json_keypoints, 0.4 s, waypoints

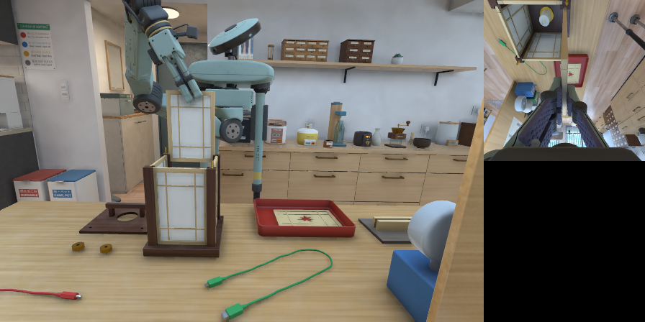R 685 -16 1173, -5 47 -88, -99 -12 0, 5. Base. Camera 1322 183 1159, -97 -10 -24, -11 99 3
{"arm": {"points": [691.9, -72.1, 1278.8, 697.7, -14.2, 1173.1, 672.9, -17.2, 1173.0]}, "base": [0.0, 0.0, 0.000]}

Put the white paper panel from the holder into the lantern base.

{"arm": {"points": [692.1, -72.3, 1180.6, 695.4, -14.7, 1074.9, 675.6, -17.2, 1074.8]}, "base": [0.0, 0.1, 0.000]}
